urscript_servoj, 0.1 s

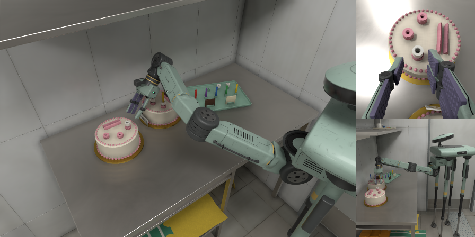R joints -34 111 93 63 110 110 -102, 873 166 160, 10 65 -75, 99 -15 0, 38. Torso joints 592. Base. Camera 174 712 897, 48 -57 -67, -77 -64 0
servoj([-0.5897, 1.9411, 1.6188, 1.1076, 1.9259, 1.9132, -1.7760])
rq_move(173)
set_torso([0.592])
set_base([0.000, 0.000, 0.0000])

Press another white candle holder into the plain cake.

servoj([-0.6195, 1.9812, 1.5644, 1.2634, 1.8776, 1.9615, -1.8292])
